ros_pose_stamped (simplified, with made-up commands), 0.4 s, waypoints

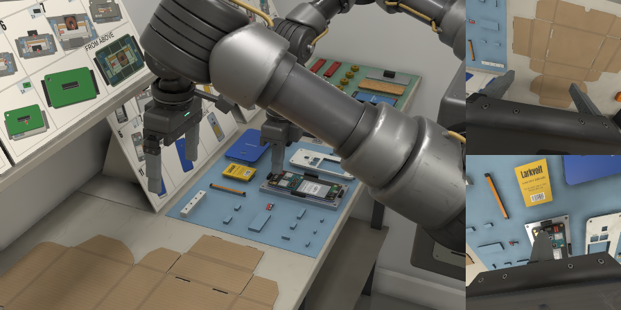R 491 -217 48, 0 0 -100, 3 -100 0, 0. L 537 145 215, 0 0 -100, 0 100 0, 110. Base. Camera 17 1048 823, 36 -79 -49, -90 -43 4
right_pose: {position: {x: 0.4910, y: -0.2165, z: 0.0476}, orientation: {x: -1.000, y: -0.017, z: 0.000, w: 0.001}}
right_gripper: {position: 0.0000}
left_pose: {position: {x: 0.5372, y: 0.1450, z: 0.2152}, orientation: {x: 0.000, y: -1.000, z: -0.001, w: 0.000}}
left_gripper: {position: 0.1100}
base: {forward: 0.0000, left: 0.0000, turn_left: 0.000}

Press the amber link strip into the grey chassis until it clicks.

right_pose: {position: {x: 0.5608, y: -0.1509, z: 0.0431}, orientation: {x: -1.000, y: -0.017, z: 0.001, w: 0.001}}
right_gripper: {position: 0.0147}
left_pose: {position: {x: 0.5375, y: 0.1466, z: 0.2148}, orientation: {x: 0.000, y: -1.000, z: 0.000, w: 0.000}}
base: {forward: -0.0001, left: 0.0000, turn_left: 0.000}
